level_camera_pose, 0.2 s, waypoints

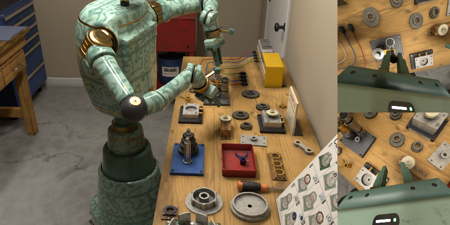R 173 778 1493, 45 79 40, 65 1 -76, 37. L 214 698 1732, 22 97 -13, -51 0 -86, 18. Base. Camera 893, -1 48 88, 100 2 0
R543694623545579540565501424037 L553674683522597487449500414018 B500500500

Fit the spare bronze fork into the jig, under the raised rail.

R537696636543579542569501427037 L553674683522597487449500414000
